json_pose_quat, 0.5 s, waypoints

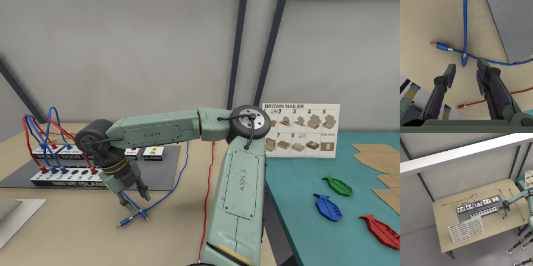R 483 213 77, -9 -17 -98, 85 -52 1, 40. Base. Camera 244 3 516, 82 2 -57, 3 -100 0
{"arm": {"position": [0.483, 0.213, 0.077], "rotation": [0.051, 0.869, 0.485, -0.083], "gripper": 0.040}, "base": [0.000, 0.000, 0.000]}

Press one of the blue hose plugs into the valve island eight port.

{"arm": {"position": [0.481, 0.213, 0.066], "rotation": [0.051, 0.870, 0.481, -0.092]}}
